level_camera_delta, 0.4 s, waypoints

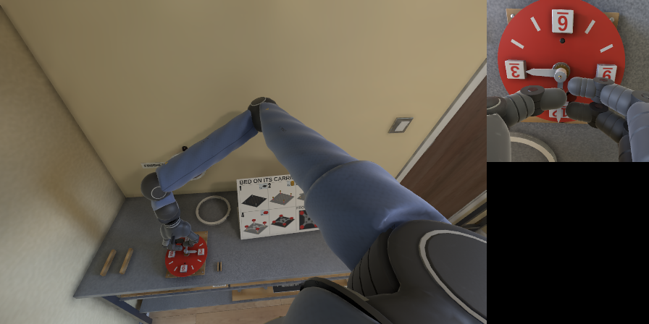R -261 768 365, 0 100 0, -100 0 -5, 0, tips 0 -13 159, 15 9 160, -15 9 159. Base. Camera 837, 0 63 77, 100 0 0

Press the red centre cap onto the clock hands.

R506500492500500500500t500501500i500499500m500500500 B500500500
